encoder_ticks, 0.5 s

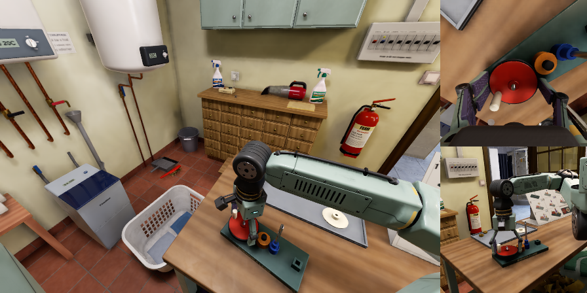R joints 50 105 -75 138 110 -88 135, 510 116 882, 1 0 -100, -71 -70 0, 91. Torso joints 607. Base. Camera 233 43 1354, 72 40 -57, 49 -87 0
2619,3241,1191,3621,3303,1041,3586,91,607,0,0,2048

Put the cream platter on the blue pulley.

2623,3238,1192,3621,3303,1043,3583,104,607,0,0,2048
